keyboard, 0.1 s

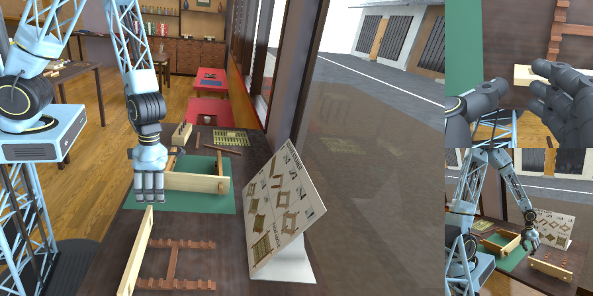R -174 519 686, 4 100 -2, 6 -2 -100, 27, tips 0 -26 176, 30 24 178, 0 24 178, -30 24 178. Camera 663, 4 45 89, 100 -9 0

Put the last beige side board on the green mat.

> a1 s9 e7 j1
